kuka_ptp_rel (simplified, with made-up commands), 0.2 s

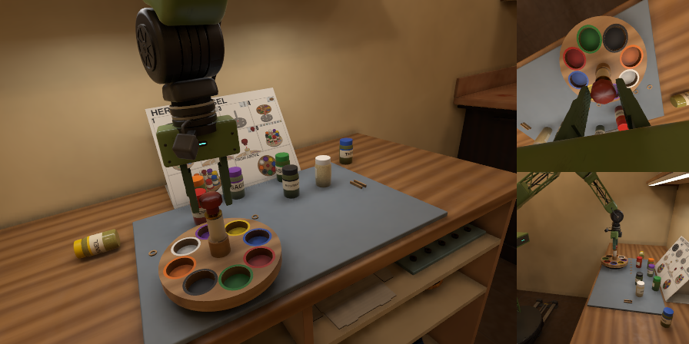R joints -12 51 93 0 37 -158, 913 190 153, 0 0 -100, 17 99 0, 43. Torso joints 816. Base. Camera 512 274 372, 84 -37 -39, -44 -89 -11

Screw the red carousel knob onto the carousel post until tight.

PTP_REL {A1 -0.06, A2 -0.03, A3 0.06, A4 -0.03, A5 0.00, A6 -5.66}
